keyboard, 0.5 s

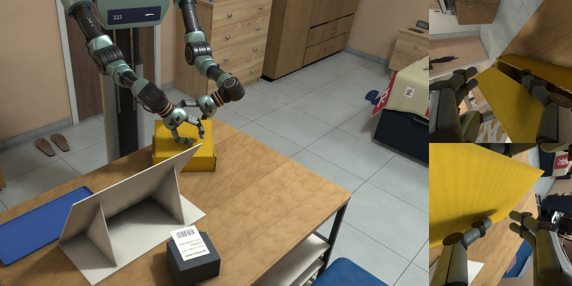R -14 824 1259, 66 75 10, 73 -67 15, 29, tips 0 -24 145, 12 23 146, -12 23 146. L -68 826 1370, -81 55 -20, 57 82 -7, 80, tips 0 50 146, 12 -48 147, -12 -48 146. Base. Camera 955, 4 56 83, 100 -7 0

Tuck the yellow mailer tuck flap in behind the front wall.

R> a3 f10 w10 i2 e1 z2 thumb 0 -1 1 L> f1 x1 thumb 0 -1 0
